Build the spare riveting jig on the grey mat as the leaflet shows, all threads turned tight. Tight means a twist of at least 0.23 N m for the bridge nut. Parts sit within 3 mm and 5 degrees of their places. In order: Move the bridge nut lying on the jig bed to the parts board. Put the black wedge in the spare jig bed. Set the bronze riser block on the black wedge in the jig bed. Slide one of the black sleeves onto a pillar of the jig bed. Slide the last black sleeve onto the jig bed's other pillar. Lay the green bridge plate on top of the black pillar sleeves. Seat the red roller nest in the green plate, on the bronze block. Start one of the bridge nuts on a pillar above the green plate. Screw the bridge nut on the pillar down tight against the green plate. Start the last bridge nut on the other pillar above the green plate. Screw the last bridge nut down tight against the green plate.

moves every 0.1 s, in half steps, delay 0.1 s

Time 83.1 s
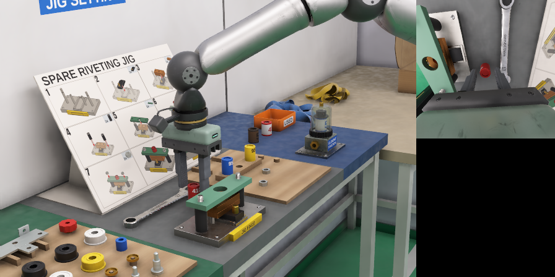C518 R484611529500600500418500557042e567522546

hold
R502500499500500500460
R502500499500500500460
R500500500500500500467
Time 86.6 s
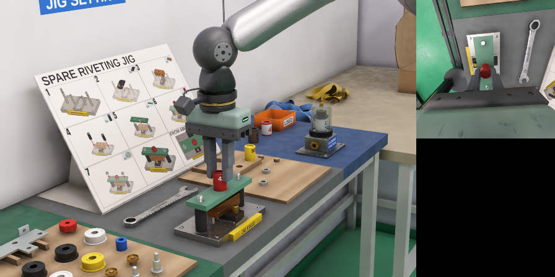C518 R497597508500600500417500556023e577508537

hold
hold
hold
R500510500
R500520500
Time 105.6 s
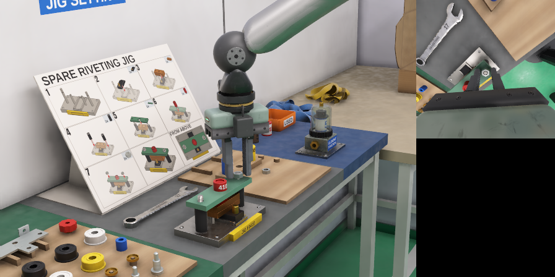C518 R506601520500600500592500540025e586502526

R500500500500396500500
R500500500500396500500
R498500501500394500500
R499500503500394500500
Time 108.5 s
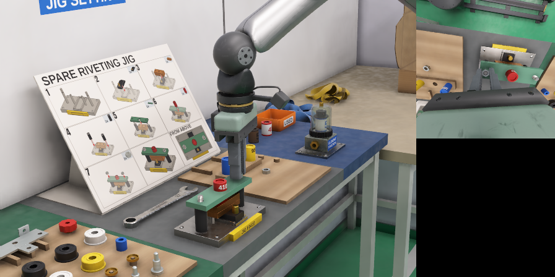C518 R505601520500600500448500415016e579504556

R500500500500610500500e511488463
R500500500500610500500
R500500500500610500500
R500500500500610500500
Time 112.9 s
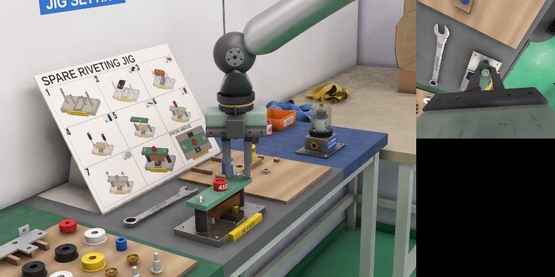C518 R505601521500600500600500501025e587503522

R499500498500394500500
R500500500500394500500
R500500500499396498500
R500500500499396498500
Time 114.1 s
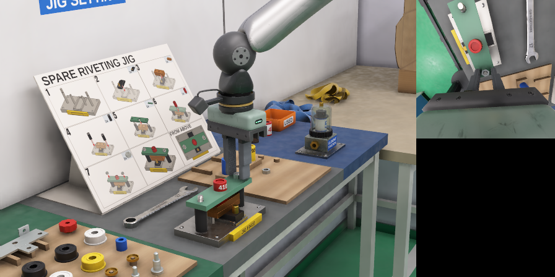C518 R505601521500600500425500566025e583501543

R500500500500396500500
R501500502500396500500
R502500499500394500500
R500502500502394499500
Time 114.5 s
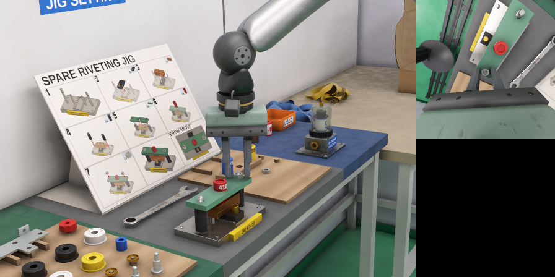C518 R506601521500600500402500482025e581502550

R500502500500396500500
R500500500500396500500
R500498500500418500500
R500500500500462500500
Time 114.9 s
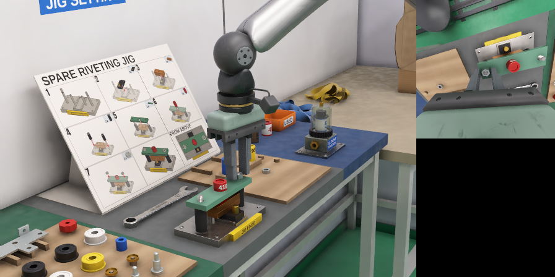C518 R506601521500600500443500418025e579504556

R500502500500492500500
hold
R500500500500500500475
hold
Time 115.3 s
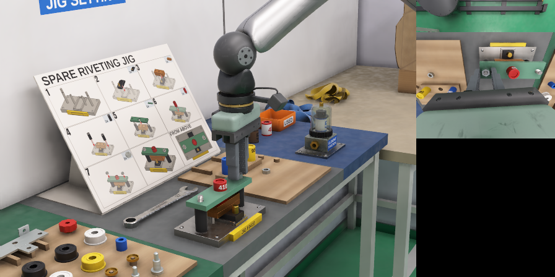C518 R505601521500600500451500413025e579504557

hold
hold
R500500500500526500500
R500500500500570500500
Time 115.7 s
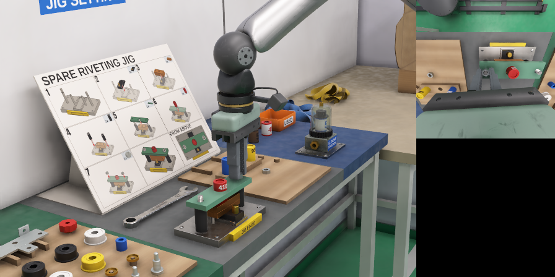C518 R505601520499600500451500413016e579504557

R500500500500600500500
R500500500500608500500
R500500500500608500500
R500500500500610500500
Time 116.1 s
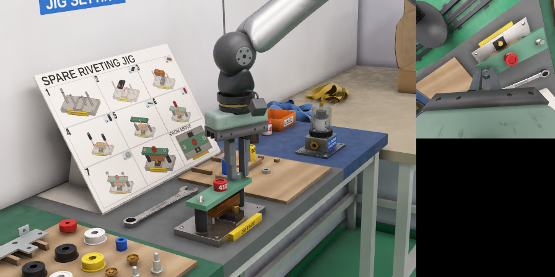C518 R505601520500600500408500461016e580502552

R500500500500610500500
R500500500500610500500
R500500500500610500500
R498500501500610500500
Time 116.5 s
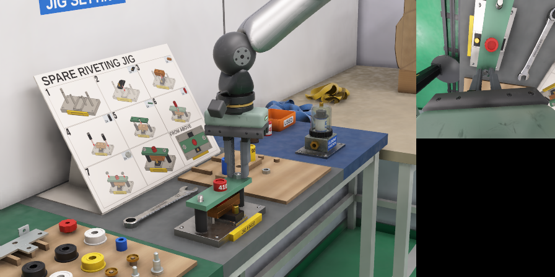C518 R506601521500600500409500542016e582501545

R498500501500608500500e508498462
R498500501501610502500
R498500501501610502500
R498500501500610500500
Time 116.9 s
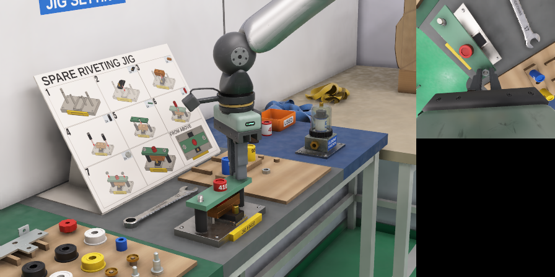C518 R506601520500600500471500596016e584500538

R498500501500608500500
R498500501502608499500
R498500501502610499500
R498500501501610502500
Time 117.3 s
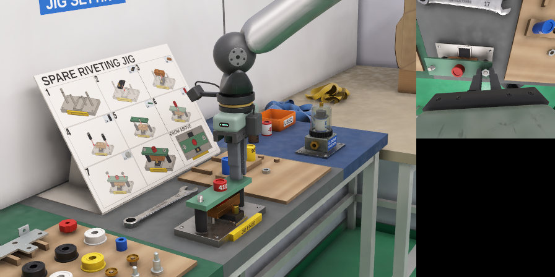C518 R506601520500600500551500586016e585501531

R499500503501610502500
R499500503501610502500
R499500503500610500500
R499500503500610500500
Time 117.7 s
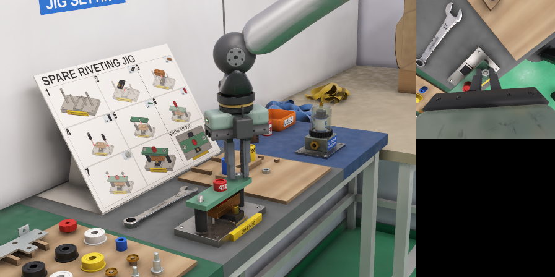C518 R505601520500600500600500509016e587503523

R501500502502608499500
R501500502502608499500e506514461
R501500502502610499500
R501500502502610499500
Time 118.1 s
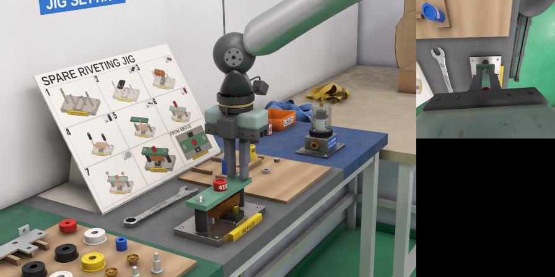C518 R505601520500600500580500440016e588505517

R501500502502600499500
R500500500502586499500
R500500500500568500500
R500500500500556500500e505516474
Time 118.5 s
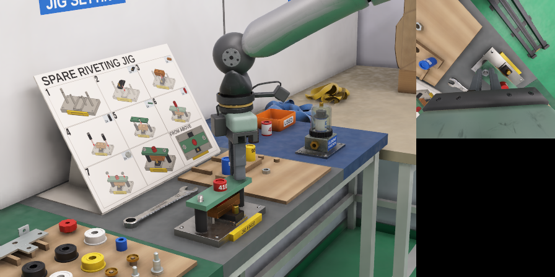C518 R505601521500600500518500402016e588508511

R501500502500540500500e505518470
R500500500
hold
hold
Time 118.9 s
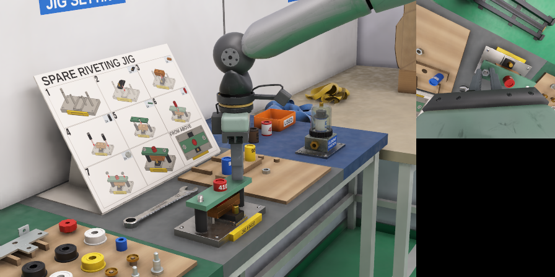C518 R505601521500600500491500400018e589510507

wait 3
R500502500
hold
hold
R500502500500502500510
hold
hold
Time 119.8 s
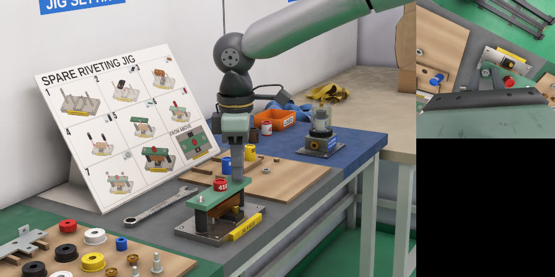C518 R505602521500600500490500400028e589511507

hold
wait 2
R500486500
R501472502500496500500
R504454509500484500500
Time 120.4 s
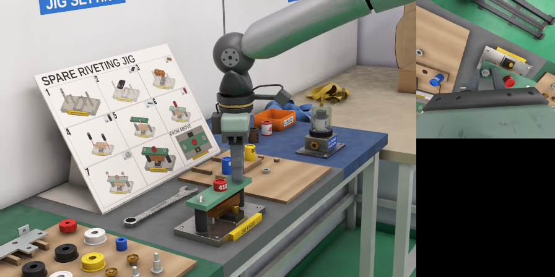C518 R505600521500600500490500401028e590509507

R507444517500468500500
R512454530500446500500
R516472541502426499500
R518494549502414499500
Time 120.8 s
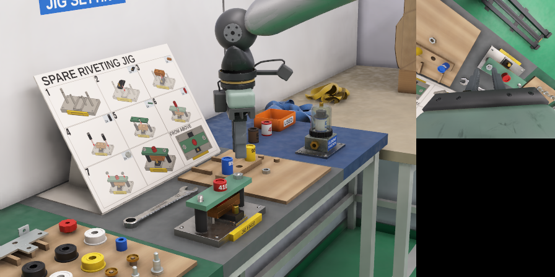C518 R507590526500600500522500402028e593502514

R518510551500410500500
R518520551500410500500
R519526548500410500506
R519528548499410498500
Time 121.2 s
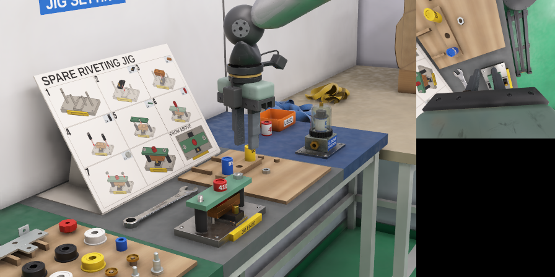C518 R511591535500600500573501432028e593497521

R518528551499408498500e495490541
R518528551500410500500
R519528548500410500500
R518528549500410500500
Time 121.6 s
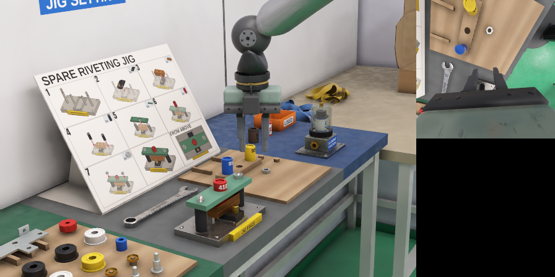C518 R515598546500600500600500494034e592494531

R518528549500410500500
R520528550500410500500
R519530548500410500500
R518528545500416500500
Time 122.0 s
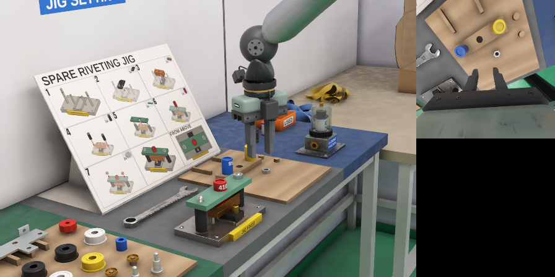C518 R519604557500600500581500559034e591493542

R514526540500426500500
R509524527502450499500
R505522513502476499500
R503514503500492500500
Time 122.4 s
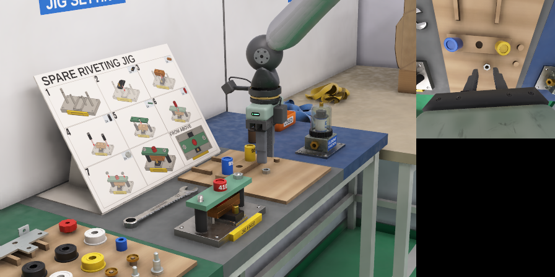C518 R522610565500600500540500592034e590493550

hold
hold
hold
hold
R498508501
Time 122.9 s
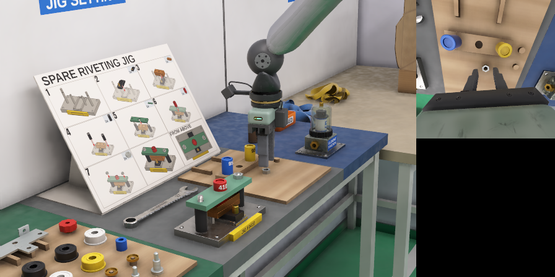C518 R523612566500600500537500593034e589493551

R498516501
R498520501
R498520501
R500516500
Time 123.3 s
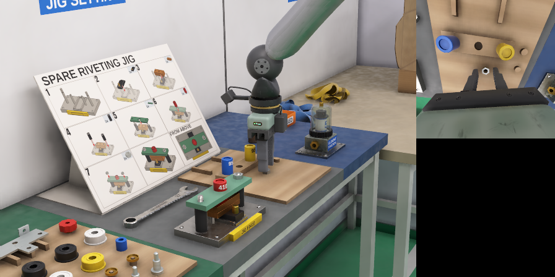C518 R523615566500600500537500593034e588495551

R500510500
R500504500
hold
R500500500500500500466
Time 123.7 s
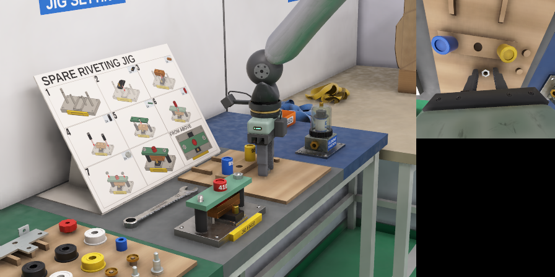C518 R522617566500600500537500593034e586496551

hold
hold
hold
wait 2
R500486500
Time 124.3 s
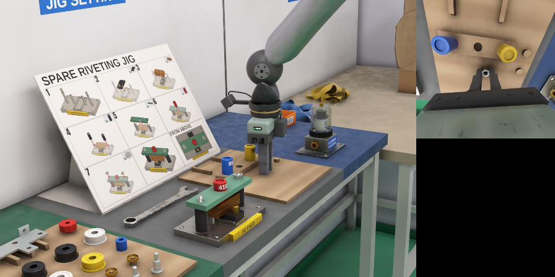C518 R522617566500600500537500593016e586496551

R499470496500494500500
R494448485499478498500
R487436473499460498500
R479440459500438500500
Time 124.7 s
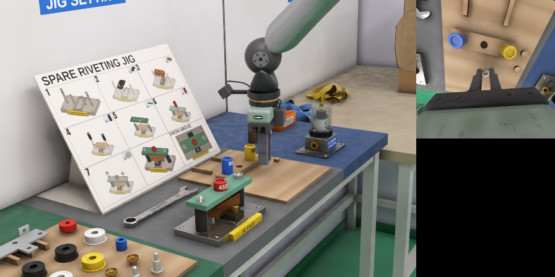C518 R521609564500600500525500597016e589493551

R474456446500420500500e509494494
R470472441500410500500e498504494
R468482437500404500500e488510498
R468488437500404500500e483512500
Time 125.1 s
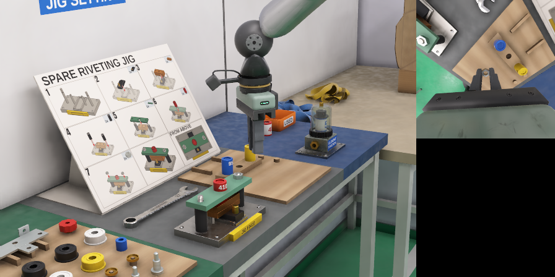C518 R516600552500600500464500593016e592492550

R470490437500404500500e481514501
R470490437498402501500e480518499
R470490437498402501500
R468490435500404500500
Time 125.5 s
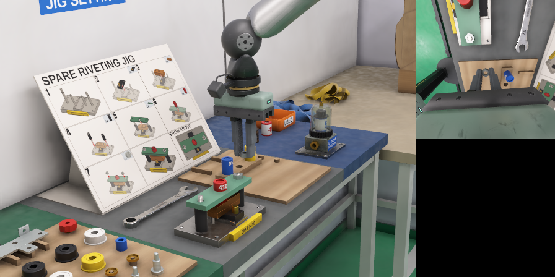C518 R509598538500600500410500544016e588495550

R468490435500404500500
R468490437500404500500
R471490438500404500500
R470492437500402500500
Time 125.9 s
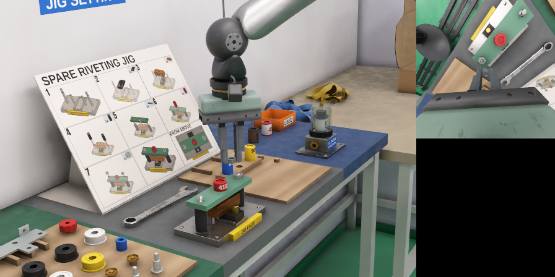C518 R502595524500600501404500472016e582501550

R468492435498402501500
R468490435498404501500
R470490437500404500500
R470490437500402500500
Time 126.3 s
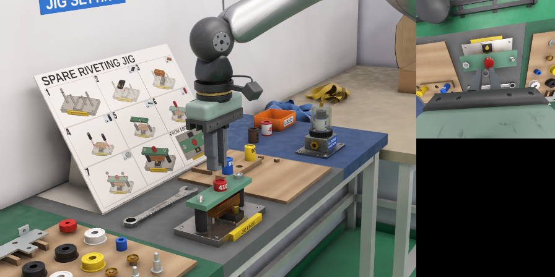C518 R495593510500600500448500415016e575509547

R471494438500406500500
R474506446500420500500
R481518458500436500500
R488528477498462501500
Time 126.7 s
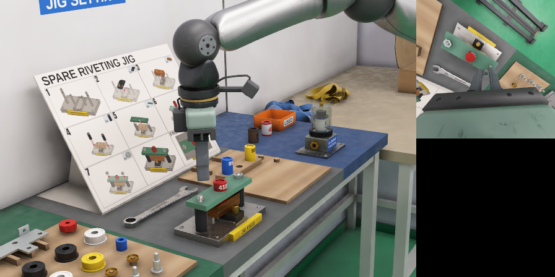C518 R489593497500600501511501401016e568521540

R496528491498486501500
R497520499
hold
R500502500500500500500
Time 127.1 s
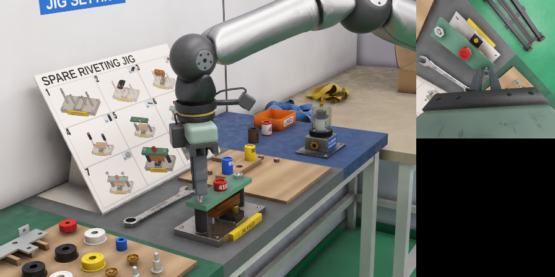C518 R488598495500600500523500403016e566526539

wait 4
R500502500
R502504499
R502506499
R500506500
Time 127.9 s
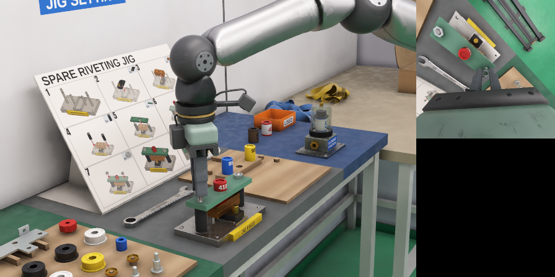C518 R488599495500600500523500403016e566526539

R500510500
R500512500
R500508500
hold
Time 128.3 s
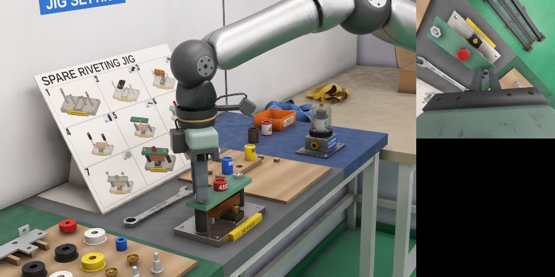C518 R488600495500600500523500403016e566527539

hold
R500504500502546499500
R500504500502592499500
R500504500500608500500
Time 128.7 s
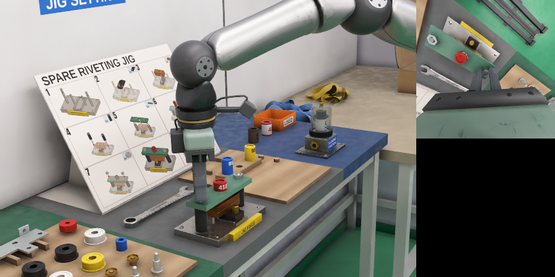C518 R488600495500600500489500401016e566526537

R500504500501610502500
R500504500502612499500
R500504500502612499500
R500504500502610499500
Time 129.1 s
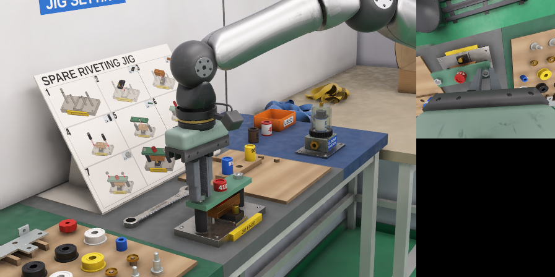C518 R488600495500600500425500433016e567525535

R500504500500610500500
R500504500500612500500
R500504500502612499500
R500504500502612499500
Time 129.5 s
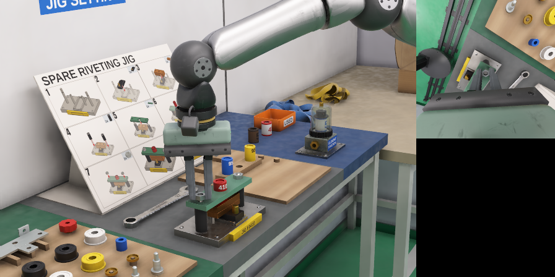C518 R488601495500600500402500521016e569524530

R500504500500610500500
R501504502500610500500
R501504502500612500500
R500504500502612499500
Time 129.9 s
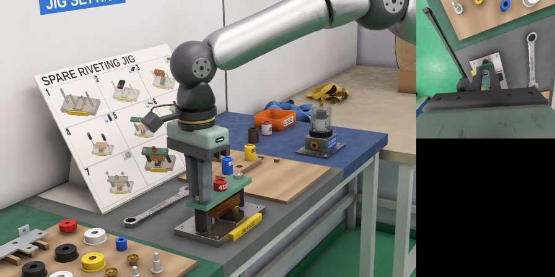C518 R488601495500600500441500581016e570523528

R500504500502612499500
R500504500500610500500
R500504500500610500500
R500504500500610500500
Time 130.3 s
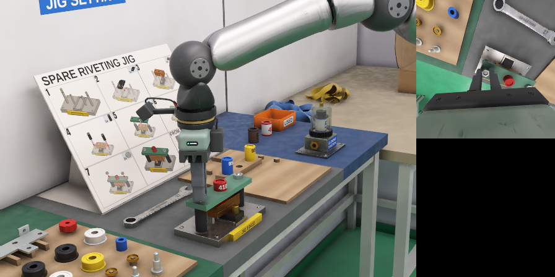C518 R488601495500600500521500598016e571523524

R500504500501612502500
R500504500502612499500
R500502500500610500500e509504475
R500502500501610502500
